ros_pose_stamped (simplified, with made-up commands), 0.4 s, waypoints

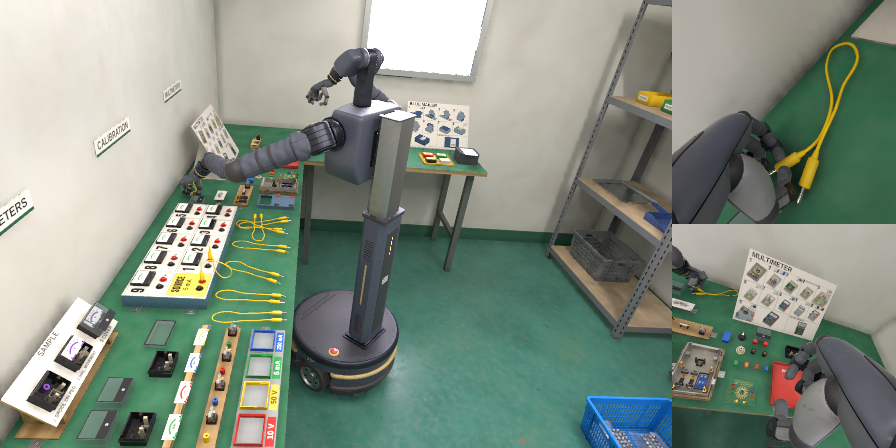R 471 -247 377, -8 19 -98, 93 38 0, 14, tips 17 27 106, 17 67 107, 6 44 74, -10 40 66, -21 39 60. L 698 330 -2, 0 0 -100, -89 -45 0, 0, tips 18 -37 105, 19 -56 107, 7 -44 65, -10 -41 58, -21 -40 53. Base. Camera -857 1381 902, 50 -72 -49, -79 -61 9
right_pose: {position: {x: 0.4713, y: -0.2473, z: 0.3766}, orientation: {x: -0.554, y: -0.826, z: -0.056, w: 0.086}}
right_gripper: {position: 0.0135}
right_thumb: {thumb_x: 0.0173, thumb_y: 0.0268, thumb_z: 0.1061}
right_index: {index_x: 0.0174, index_y: 0.0670, index_z: 0.1073}
right_middle: {middle_x: 0.0064, middle_y: 0.0436, middle_z: 0.0739}
right_ring: {ring_x: -0.0101, ring_y: 0.0402, ring_z: 0.0660}
right_little: {little_x: -0.0211, little_y: 0.0390, little_z: 0.0599}
left_pose: {position: {x: 0.6977, y: 0.3301, z: -0.0019}, orientation: {x: 0.851, y: -0.526, z: 0.000, w: 0.000}}
left_gripper: {position: 0.0000}
left_thumb: {thumb_x: 0.0178, thumb_y: -0.0366, thumb_z: 0.1050}
left_index: {index_x: 0.0188, index_y: -0.0562, index_z: 0.1073}
left_middle: {middle_x: 0.0066, middle_y: -0.0436, middle_z: 0.0654}
left_ring: {ring_x: -0.0099, ring_y: -0.0407, ring_z: 0.0579}
left_little: {little_x: -0.0215, little_y: -0.0402, little_z: 0.0526}
base: {forward: 0.0000, left: 0.0000, turn_left: 0.000}

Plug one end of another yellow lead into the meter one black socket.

right_pose: {position: {x: 0.4714, y: -0.2472, z: 0.3766}, orientation: {x: -0.554, y: -0.826, z: -0.056, w: 0.086}}
right_gripper: {position: 0.0136}
right_thumb: {thumb_x: 0.0173, thumb_y: 0.0260, thumb_z: 0.1066}
right_index: {index_x: 0.0174, index_y: 0.0670, index_z: 0.1072}
right_middle: {middle_x: 0.0064, middle_y: 0.0440, middle_z: 0.0732}
right_ring: {ring_x: -0.0101, ring_y: 0.0402, ring_z: 0.0654}
right_little: {little_x: -0.0216, little_y: 0.0391, little_z: 0.0594}
left_pose: {position: {x: 0.6977, y: 0.3300, z: 0.0152}, orientation: {x: 0.851, y: -0.526, z: -0.001, w: 0.000}}
left_thumb: {thumb_x: 0.0206, thumb_y: -0.0545, thumb_z: 0.0931}
left_index: {index_x: 0.0228, index_y: -0.0377, index_z: 0.0943}
left_middle: {middle_x: 0.0066, middle_y: -0.0447, middle_z: 0.0628}
left_ring: {ring_x: -0.0099, ring_y: -0.0415, ring_z: 0.0565}
left_little: {little_x: -0.0216, little_y: -0.0415, little_z: 0.0509}
